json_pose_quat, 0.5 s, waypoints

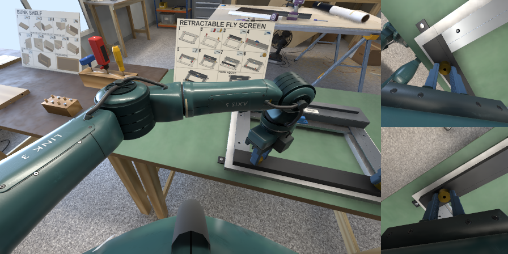R 304 -479 56, 1 2 -100, 54 84 2, 25. L 378 -190 56, -1 -1 -100, 53 -85 1, 25. Base. Head 0 45. Camera 111 1 437, 71 0 -70, 0 -100 0
{"right": {"position": [0.304, -0.479, 0.056], "rotation": [0.003, 0.281, 0.960, 0.009], "gripper": 0.025}, "left": {"position": [0.378, -0.190, 0.056], "rotation": [0.004, 0.962, 0.275, -0.004], "gripper": 0.025}, "base": [0.000, 0.000, 0.000], "head": [0.002, 0.778]}

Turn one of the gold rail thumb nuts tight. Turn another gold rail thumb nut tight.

{"right": {"position": [0.304, -0.482, 0.056], "rotation": [-0.003, 0.744, 0.668, 0.008], "gripper": 0.019}, "left": {"position": [0.377, -0.190, 0.056], "rotation": [0.005, 0.970, -0.243, 0.000], "gripper": 0.019}, "head": [0.002, 0.777]}
